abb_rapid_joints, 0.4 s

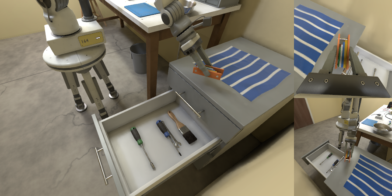R joints -49 48 -12 92 -140 7 -23, 591 424 358, 67 32 -67, 44 -90 0, 36. Torso joints 38. Camera 850 11 685, -58 31 -75, 49 87 -1
MoveAbsJ [-48.6,48.2,-12.0,92.0,-140.1,7.3,-23.3], vmax, fine, tool0;
g_MoveTo 35.5;
Set_torso [37.6];

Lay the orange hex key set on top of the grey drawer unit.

MoveAbsJ [-56.2,56.9,-20.6,72.4,-138.5,-11.5,-24.1], vmax, fine, tool0;
g_MoveTo 25.6;
